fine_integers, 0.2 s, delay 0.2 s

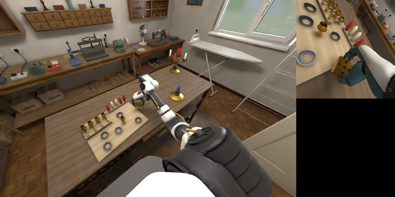R 524 -312 77, 0 0 -100, 69 73 0, 50, tips 15 13 125, 24 78 125, 6 78 125, -10 42 57, -22 41 52. Base. Head -37 46. Camera 57 -54 696, 55 -42 -72, -61 -79 0
52417,-31221,7723,11634,29158,3,5005,1502,1294,12454,2360,7798,12548,595,7800,12549,-1030,4247,5671,-2159,4127,5194,0,0,0,-6530,8001

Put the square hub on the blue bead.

50159,-42107,12198,18969,25051,-38,3505,1650,3827,11951,2253,6471,12303,543,6426,12197,-1052,4279,5643,-2150,4208,5094,-6,-6,1,-6515,8001
